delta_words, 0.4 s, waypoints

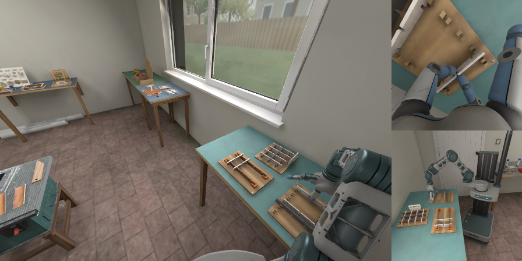R 594 677 384, 0 100 0, 83 0 55, 10, tips 0 -15 157, 124 0 138, 0 14 157, -124 0 138. Base. Camera 713, 0 57 82, 100 0 0

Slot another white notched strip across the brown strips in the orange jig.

R right 0 close 10t500505500i499500500m500495500r501500500 B500500500
